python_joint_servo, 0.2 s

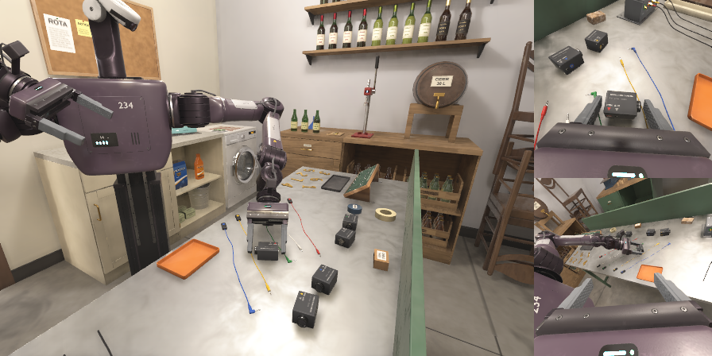R joints 61 46 -15 144 -78 22 -49, 306 -12 328, 10 84 -53, 88 -33 -35, 110. L joints 93 107 -124 125 -14 -6 -109, 443 346 21, 71 -29 -64, -38 -93 0, 74. Torso joints 691. Camera 967 155 400, -89 32 -32, 34 94 1
right.servo_j([1.073, 0.811, -0.263, 2.512, -1.361, 0.379, -0.862])
right.gripper.move(0.110)
left.servo_j([1.618, 1.870, -2.166, 2.186, -0.244, -0.098, -1.903])
left.gripper.move(0.074)
torso.move(0.691)

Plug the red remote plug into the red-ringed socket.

pass
